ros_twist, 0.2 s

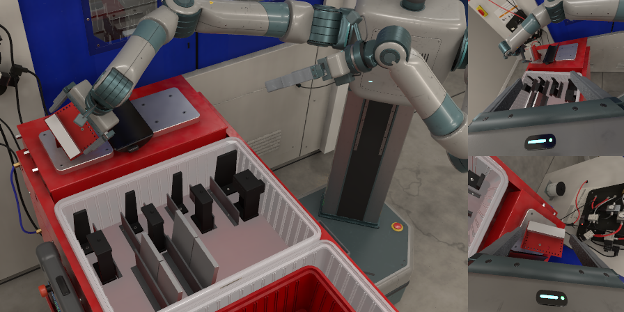R 570 -819 288, -18 -61 -77, -28 -72 63, 128. L 499 -286 508, -8 -83 -56, -88 32 -34, 128. Camera 1586 -179 1286, -71 -14 -69, -24 97 4

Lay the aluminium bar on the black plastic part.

right_twist: {linear: {x: -0.013, y: -0.042, z: -0.054}, angular: {x: -0.12, y: -0.12, z: -0.18}}
right_gripper: {position: 0.128}
left_twist: {linear: {x: 0.000, y: 0.000, z: 0.000}, angular: {x: 0.00, y: 0.00, z: 0.00}}
left_gripper: {position: 0.128}
